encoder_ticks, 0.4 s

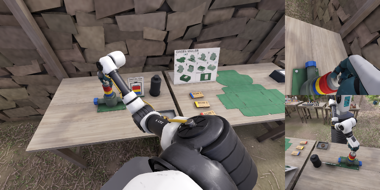R joints 37 14 90 23 -91 -13, 591 -288 242, 0 -1 -100, 96 28 0, 28, tips 15 16 124, 15 74 125, 7 44 74, -10 40 66, -22 39 59. Torso joints 416. Head -45 47. Camera 49 -61 737, 47 -48 -74, -71 -70 0
2470,2202,3073,2307,1016,1898,28,15,16,124,15,74,125,7,44,74,-10,40,66,-22,39,59,416,1533,2586

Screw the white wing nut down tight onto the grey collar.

2550,2239,2928,2399,1044,1768,29,15,16,124,15,77,125,7,44,73,-10,40,66,-22,39,59,415,1534,2586
